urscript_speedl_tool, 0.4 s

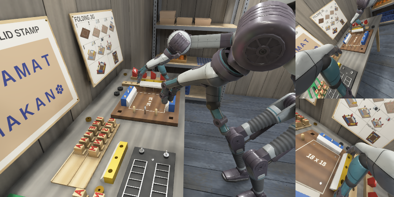R 37 402 882, -3 100 0, -98 -3 19, 119, tips 22 -26 145, 31 140 148, 6 139 151. L 125 268 380, 0 100 0, 63 0 -78, 119, tips 21 35 140, 30 -151 139, 6 -151 141. Camera 479, 1 50 87, 100 -1 0

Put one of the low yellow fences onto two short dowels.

speedl(in_tool([0.000, 0.000, 0.021, 0.00, 0.00, 0.00]), a=5) # right
rq_move(0) # right
set_thumb([0.000, 0.000, 0.000]) # right
set_index([0.000, 0.000, 0.000]) # right
set_middle([0.000, 0.000, 0.000]) # right
speedl(in_tool([0.000, 0.000, 0.000, 0.00, 0.00, 0.00]), a=5) # left
rq_move(0) # left
set_thumb([0.000, 0.000, 0.000]) # left
set_index([0.000, 0.000, 0.000]) # left
set_middle([0.000, 0.000, 0.000]) # left
